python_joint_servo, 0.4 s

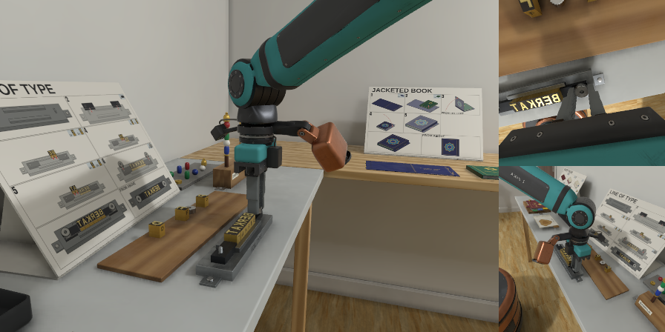R joints 32 3 111 -1 66 144, 566 -325 42, -1 -1 -100, 7 -100 1, 22. Camera 330 274 262, 38 -90 -22, -92 -39 1
arm.servo_j([0.566, 0.058, 1.934, -0.013, 1.149, 2.509])
arm.gripper.move(0.022)

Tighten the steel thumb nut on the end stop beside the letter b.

arm.servo_j([0.566, 0.058, 1.935, -0.003, 1.146, 2.657])
arm.gripper.move(0.000)
